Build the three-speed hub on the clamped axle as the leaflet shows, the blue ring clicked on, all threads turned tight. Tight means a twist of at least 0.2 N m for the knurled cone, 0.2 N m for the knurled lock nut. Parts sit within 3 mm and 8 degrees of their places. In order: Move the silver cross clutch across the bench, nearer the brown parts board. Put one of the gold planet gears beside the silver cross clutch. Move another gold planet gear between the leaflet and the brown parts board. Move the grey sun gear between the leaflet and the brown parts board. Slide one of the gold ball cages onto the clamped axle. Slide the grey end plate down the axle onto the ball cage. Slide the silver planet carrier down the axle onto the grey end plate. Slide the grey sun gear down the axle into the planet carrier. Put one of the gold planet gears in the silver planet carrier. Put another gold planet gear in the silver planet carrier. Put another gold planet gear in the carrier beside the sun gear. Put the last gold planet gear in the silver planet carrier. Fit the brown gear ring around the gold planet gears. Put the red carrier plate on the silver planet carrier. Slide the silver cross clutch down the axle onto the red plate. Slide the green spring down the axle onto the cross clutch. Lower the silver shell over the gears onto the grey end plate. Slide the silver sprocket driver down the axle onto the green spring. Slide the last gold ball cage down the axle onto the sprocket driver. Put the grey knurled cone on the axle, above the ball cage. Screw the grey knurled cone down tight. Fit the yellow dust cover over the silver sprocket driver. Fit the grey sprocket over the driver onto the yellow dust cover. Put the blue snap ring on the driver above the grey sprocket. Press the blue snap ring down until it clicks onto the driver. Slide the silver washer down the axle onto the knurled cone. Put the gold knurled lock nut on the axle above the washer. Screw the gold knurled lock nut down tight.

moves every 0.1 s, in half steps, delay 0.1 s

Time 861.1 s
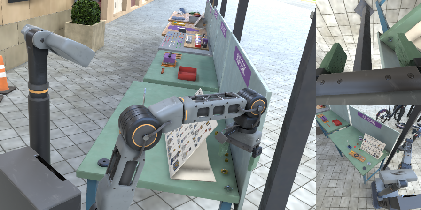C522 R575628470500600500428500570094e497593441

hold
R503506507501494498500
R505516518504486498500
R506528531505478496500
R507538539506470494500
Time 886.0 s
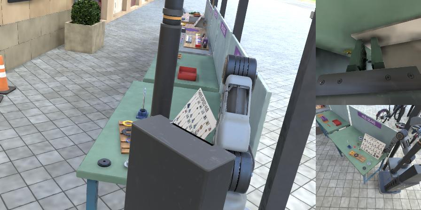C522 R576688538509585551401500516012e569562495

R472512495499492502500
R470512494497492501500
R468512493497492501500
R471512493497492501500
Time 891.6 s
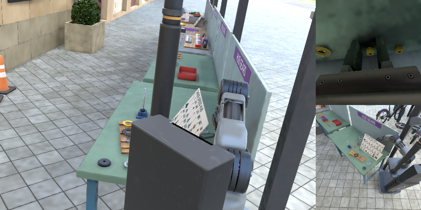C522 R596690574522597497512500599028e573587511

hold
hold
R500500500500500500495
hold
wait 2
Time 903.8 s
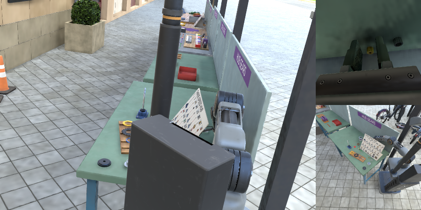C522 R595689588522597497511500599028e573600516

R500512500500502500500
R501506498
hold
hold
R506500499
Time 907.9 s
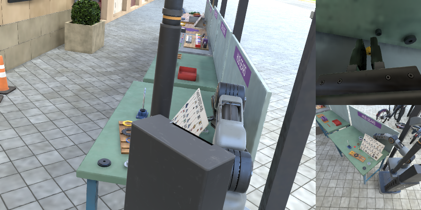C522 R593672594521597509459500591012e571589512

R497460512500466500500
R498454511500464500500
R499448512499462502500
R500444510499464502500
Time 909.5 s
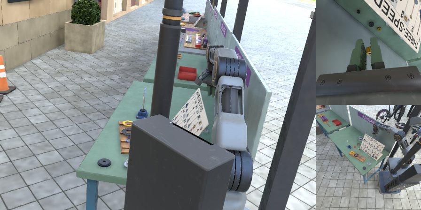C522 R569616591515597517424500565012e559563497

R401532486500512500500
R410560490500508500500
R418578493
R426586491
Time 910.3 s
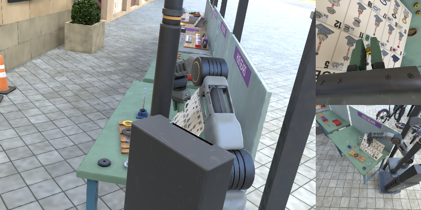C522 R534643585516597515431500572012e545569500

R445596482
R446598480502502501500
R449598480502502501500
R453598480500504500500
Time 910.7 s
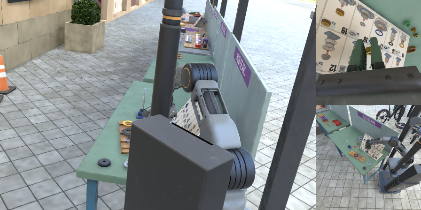C522 R522663581517597515433500574012e538576503

R458598484
R466588486
R475574490
R487552494
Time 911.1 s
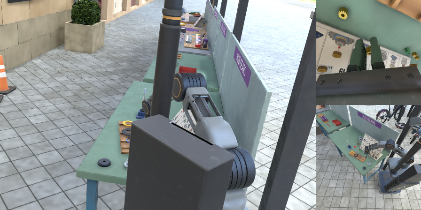C522 R514683578517597515434501575012e532586507

R495536497
R498520499502502501500
R500514500
hold
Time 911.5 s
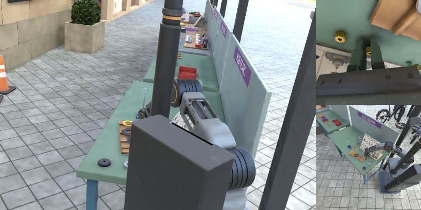C522 R513690577517597515434500575012e531590508

R500502500
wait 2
R500502500498500499512
hold
R500502500500500500500
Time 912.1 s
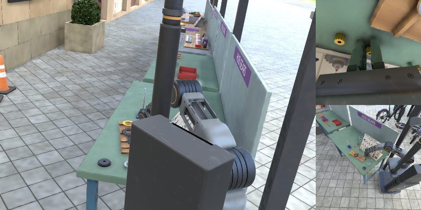C522 R513690577517597515434500576012e531590508

hold
hold
hold
R501494503
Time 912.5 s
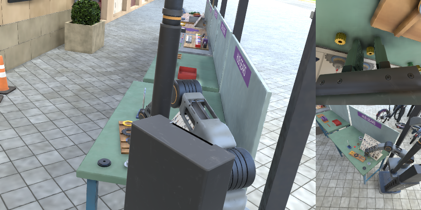C522 R513690577517597515434500575023e531590508

R501480503
R506464502
R512452501500498500500
R517442504500498500504
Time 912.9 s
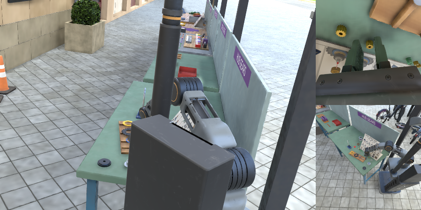C522 R514684578517597515434500575024e532586506

R523430506500496500500
R532414510500496500500
R541402511500496500500
R547398513498494499500
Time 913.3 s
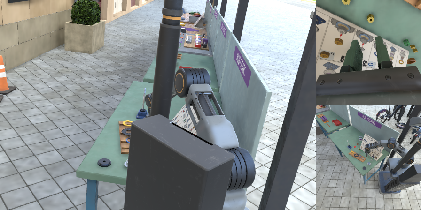C522 R520667579516597516432500573028e537576503

R549396514498494499500
R550398515500494500500
R553400514500494500500
R558402515500494500500
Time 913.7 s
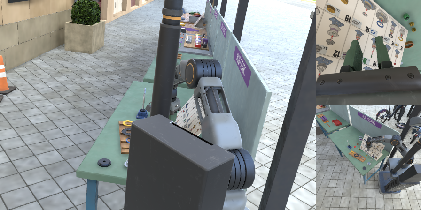C522 R531645583516597516429500570028e544567498

R562404515500494500500
R566408516
R574414516500496500500
R583422517500496500500
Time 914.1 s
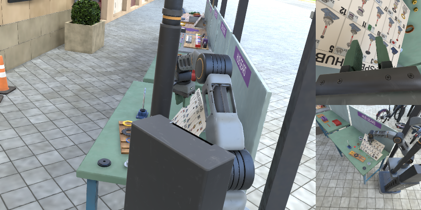C522 R545626586515597517426500567028e551562495

R591434516
R600454517498496499500
R606478519498490499500
R606510519500484500500
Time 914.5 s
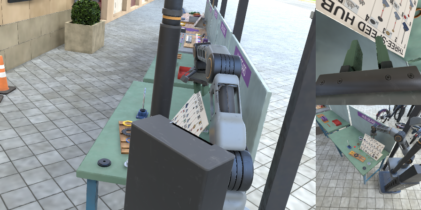C522 R565616590514598517423500564028e559563497

R597540517500478500500
R585568514500474500500
R572586515500472500500
R560596512501478498500
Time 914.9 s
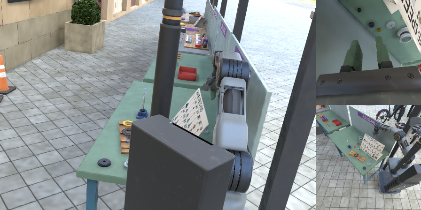C522 R583628594511598519413500549028e568568501

R548598511501488498500
R535596509500502500500
R520590509500516500500
R509584508501526498500
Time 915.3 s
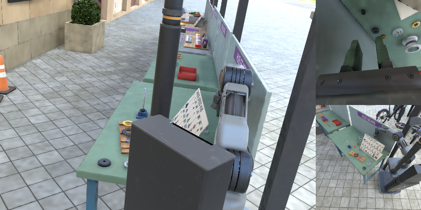C522 R591648596511598519413500549028e572576506

R503580507501530498500
R504576505500532500500
R504574505500532500500
R506572506500532500500
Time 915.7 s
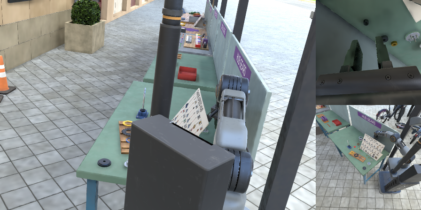C522 R592665597515598516426500567028e572585511

R504572505500534500500
R506574506501534498500
R506578506503532499500
R505572503502524501500
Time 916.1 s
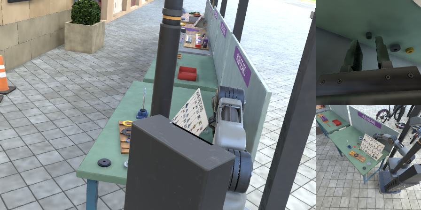C522 R593680598519597512444500583028e572598515

R503558502500516500500
R502540501500508500500
R500526500500504500500
R502512501
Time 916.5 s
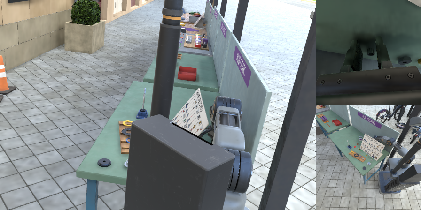C522 R593690599519598511451500587028e572606517

hold
R500502500
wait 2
R503498502
R508498506
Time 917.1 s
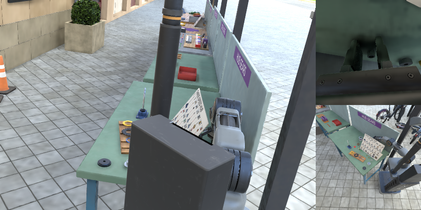C522 R594690599519598511451500587028e572607517

R514498507
R514498507
R511500505
R507500504
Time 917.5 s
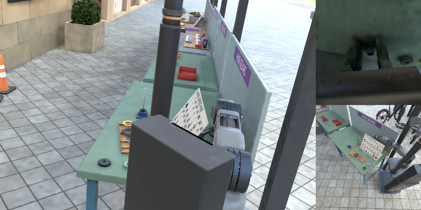C522 R596690600519598511451500587028e573610517

R503502502
R502500501
hold
R500498500501500498495
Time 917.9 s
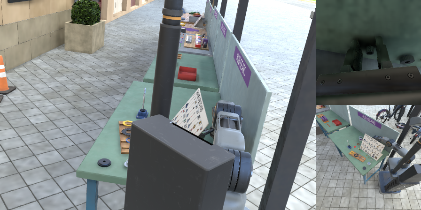C522 R597690600519598510451500587028e574611517

R500500500
R500500500500500500500
hold
R500500500
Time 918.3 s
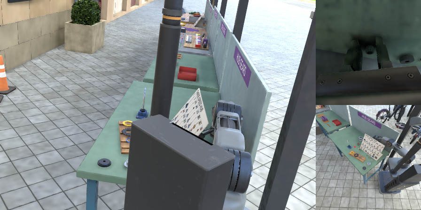C522 R597690601520597511451500587023e574611517

R500500500500500500495
hold
R500500500500500500495
hold
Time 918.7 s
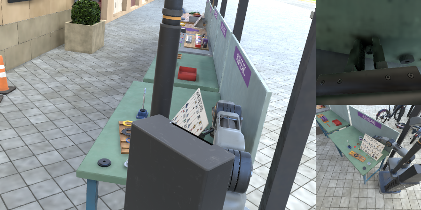C522 R597690601520597511451500587014e574611517

R500500500500500500496
hold
R500500500500500500496
R500500500500500500505
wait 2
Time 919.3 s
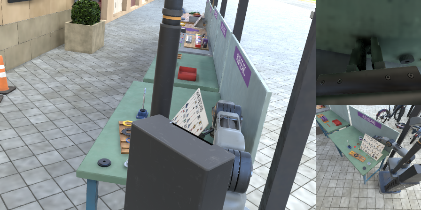C522 R597690601520597511451500587013e574611517

R494480498500496500500
R488460497500490500500
R482436495500482500500
R481428497500474500500
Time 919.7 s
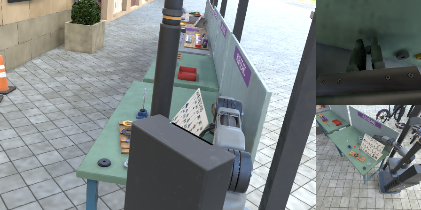C522 R595683600519597512446500584013e573603516

R482422498500470500500
R487422498499468502500
R492418497499466502500
R498414496499464502500
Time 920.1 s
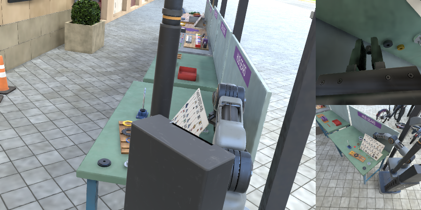C522 R592666600515597516428500569013e572590512

R501412496500464500500
R501410496500468500500
R496410495500474500500
R489408495500478500500
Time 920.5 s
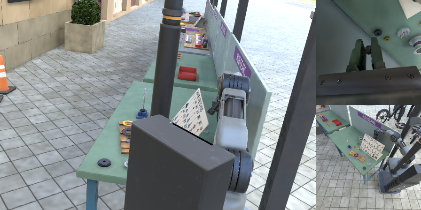C522 R591648599511597520414500550013e572579508

R473404494
R457400492500500500500
R441404491498514499500
R431412492498522499500
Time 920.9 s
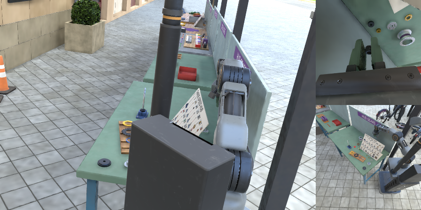C522 R583627597511597520413500549013e568572503

R417426494500526500500
R404442495500524500500
R396476497500518500500
R393512500500512500500
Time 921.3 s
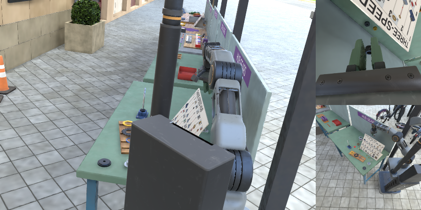C522 R564615596515597518422500563013e559570502

R398546501
R408568500
R419582498
R429590498
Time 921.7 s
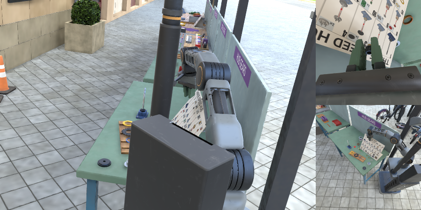C522 R544628596515597517424500565013e550572504

R433596498
R437598496500502500500
R440600496
R443600495502502501500
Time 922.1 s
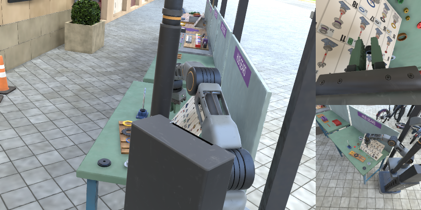C522 R531649595515597517424501565013e543579507

R445602496
R447602496
R452604496500502500500
R455602496
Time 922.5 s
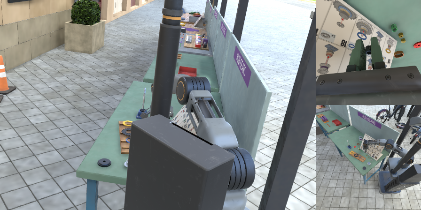C522 R520670594515597517425500566013e537591510

R463592497
R472578498
R486556500
R493538500
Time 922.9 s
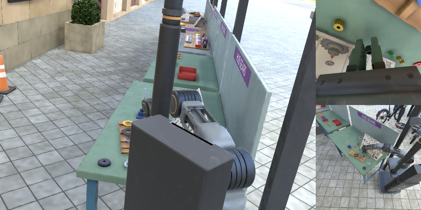C522 R514687593516597517425501567013e533603513

R497520501
R498514499
hold
hold
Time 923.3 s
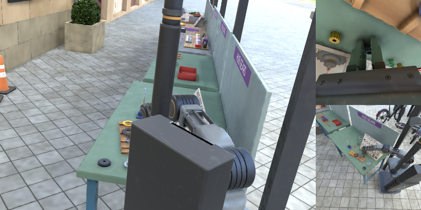C522 R513690593515597517425500566013e533606513

hold
R500502500500502500511
hold
hold
hold
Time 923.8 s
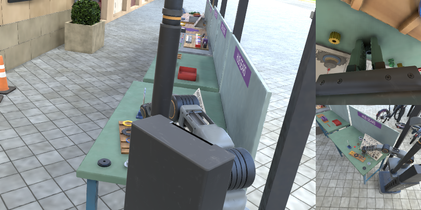C522 R513690593515597517426500567017e533606513

hold
R500500500
R501490498499498502500
R503472492498494503500
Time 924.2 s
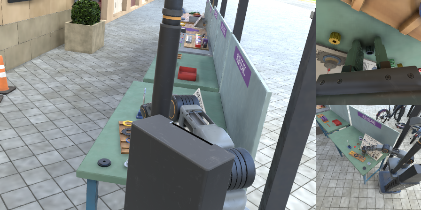C522 R513690593515597517425500567024e533605513

R506454485495488504500
R508444474494482506500
R511442462490476508519
R514442454486470510500
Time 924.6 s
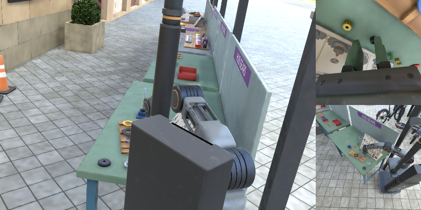C522 R515679588509599514418500557024e535591510

R516444451484466509500
R518446449483464508500
R516448448481464507500
R519450447481466507500
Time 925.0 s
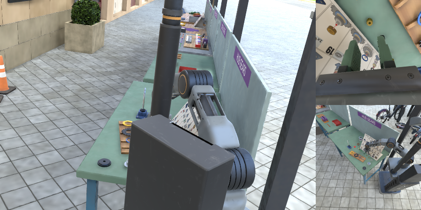C522 R518668578501600504406500535043e540577505

R519454447481466507500
R518454445481464504500
R519456443481464504500
R522456442480464501500
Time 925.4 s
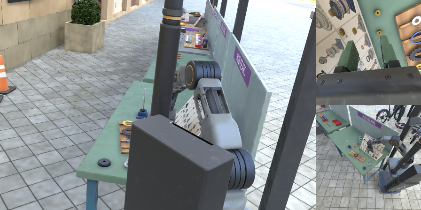C522 R522658566499600491401500510043e543568499

R524456439481464499500
R525456438481464499500
R526458433482464498500
R530458431482464498500
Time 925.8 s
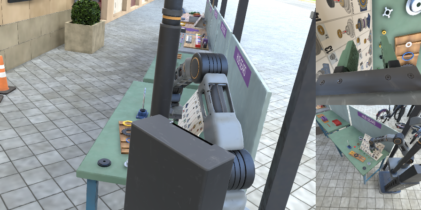C522 R527649553503598479401500484043e546560492

R530460426483464496500
R533460423485464494500
R534462417486464493500
R538462412486462493500
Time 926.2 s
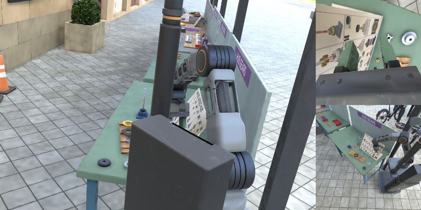C522 R533642540512595471407500462043e547554484

R543468408486462493500
R546472408487462491500
R548482412488462492500
R552492417490464490500
